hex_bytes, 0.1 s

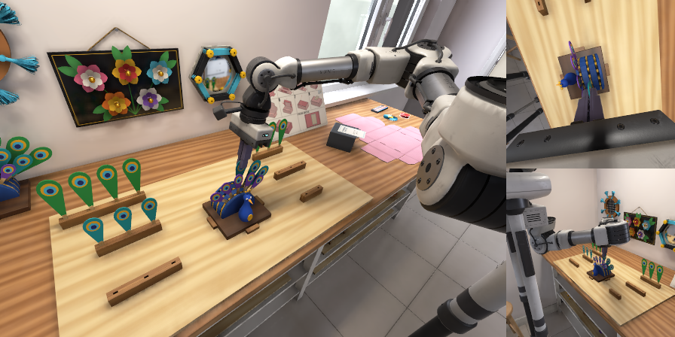R 1 356 507, -14 99 -9, -59 -1 81, 1. Base. Camera 527, 5 59 80, 100 -8 0

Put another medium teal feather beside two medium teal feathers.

800800800800800800D12800800800
